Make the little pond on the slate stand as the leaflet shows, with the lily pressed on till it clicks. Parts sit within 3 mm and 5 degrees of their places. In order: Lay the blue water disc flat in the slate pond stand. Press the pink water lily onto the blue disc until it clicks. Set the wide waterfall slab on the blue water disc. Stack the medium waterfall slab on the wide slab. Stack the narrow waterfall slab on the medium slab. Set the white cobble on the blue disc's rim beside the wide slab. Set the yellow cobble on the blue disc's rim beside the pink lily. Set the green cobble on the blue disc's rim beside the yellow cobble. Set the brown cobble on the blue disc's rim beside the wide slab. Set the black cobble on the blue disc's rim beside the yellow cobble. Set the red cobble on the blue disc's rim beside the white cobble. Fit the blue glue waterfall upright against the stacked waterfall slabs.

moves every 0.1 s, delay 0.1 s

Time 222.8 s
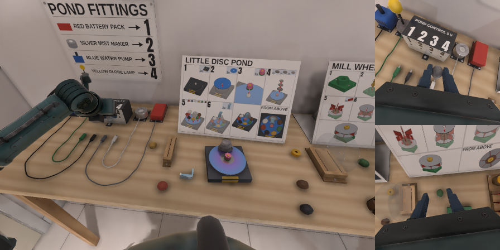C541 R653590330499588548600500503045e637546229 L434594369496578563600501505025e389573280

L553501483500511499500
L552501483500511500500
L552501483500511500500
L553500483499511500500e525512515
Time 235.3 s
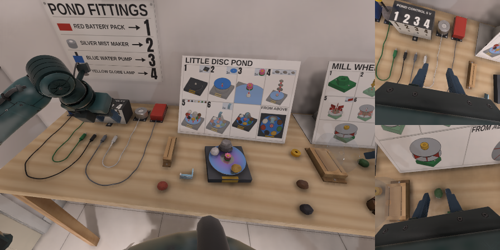C541 R653605330498587548600500504040e637549230 L443580348507587550599500486045e386567280

L500500500
R500501500500501500500
R500505502500504500500
R500510504500507500500
R499515505500508500500
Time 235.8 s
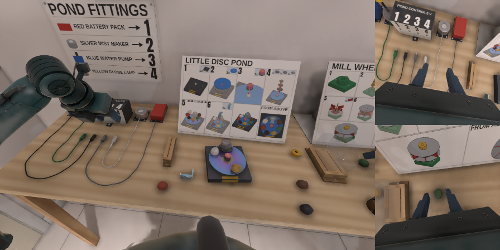C541 R653607330500588548600500499040e637549230 L443580348507586550599500486045e386567280

R500517504500507500500
R500517502500504500500
R500516500
R500509500
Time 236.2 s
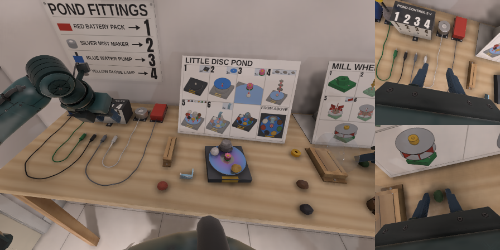C541 R652614332504588548600500491040e636552232 L443580348507586550599500486045e386567280

R500503500
hold
R501500500500500500460
hold
R500499500
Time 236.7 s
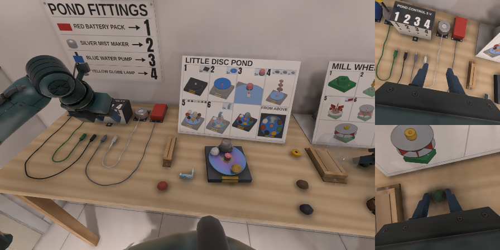C541 R653616332504588548600500491038e636553232 L443580348507586550599500486045e386567280

hold
hold
R500500500
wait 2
R500487500
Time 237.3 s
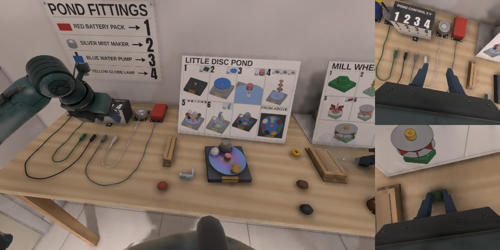C541 R653615332504588548600500491026e636553232 L443580348507586550599500486045e386567280

R499473500
R497460499
R493454499
R488450499500501500500
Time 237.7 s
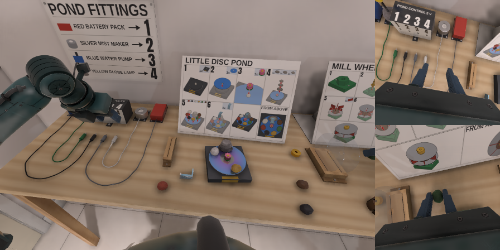C541 R652602331504587548600500491026e637550231 L443580348507586550599500486045e386567280

R481451499
R472455499500502500500
R465461499500502501500
R458470499500502501500
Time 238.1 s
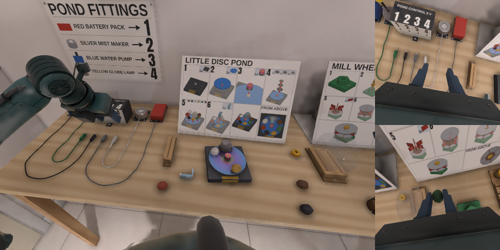C541 R642582331506587548599500489026e637546230 L443580348507586550599500486045e386567280

R452478498500503500500
R448486498499503500500
R446491499500503501500
R446497499500503501500e496507522
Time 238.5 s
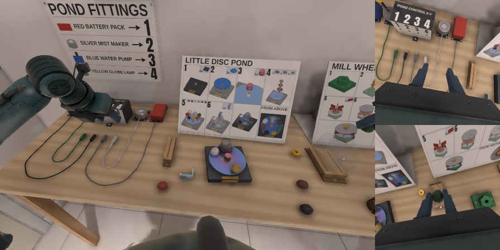C541 R621573330508587548599500484026e637547234 L443580348507586550599500486045e386567280

R447500498500503500500e494509526
R446500498500503500500e492510531
R445500498500503501500 L500500500
R445501498499503501500
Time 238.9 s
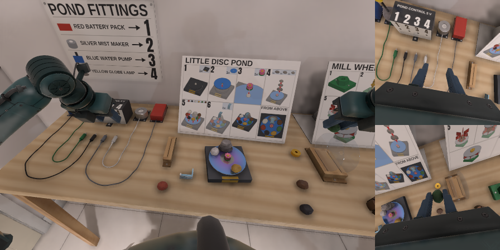C541 R597572330510587548598500480026e635550245 L443580348507586550599500487045e386567280

R446501498499503500500
R446501499500503500500e477504544
R446502499500504501500e478492541
R447506498500503501500e477484538
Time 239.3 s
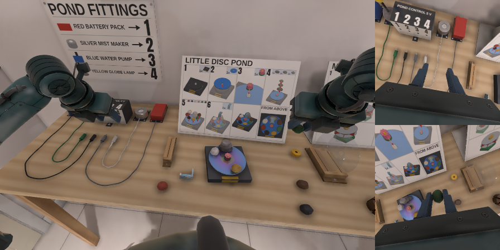C541 R573572329512587547597500475026e626555264 L443580348507586550599500487045e386567280

R448513498500503501500e476483535
R455525498e477492528
R463536499499502500500e477507523
R475544499
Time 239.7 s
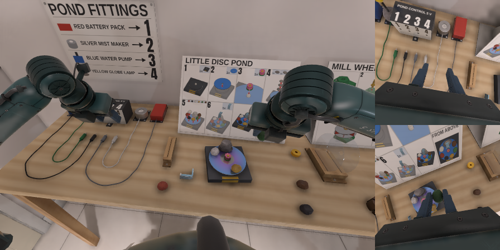C541 R552580328514587547596500471026e616549279 L443580348507586550599500487045e386567280

R485546500500501501500
R494539500
R498527499
R499514499
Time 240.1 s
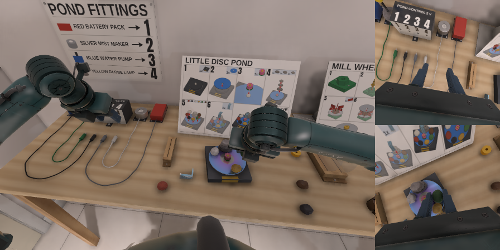C541 R546598328515588546595500469026e610558282 L443580348507586550599500486045e386567280

hold
hold
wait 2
R501507501
R501514501500499500500
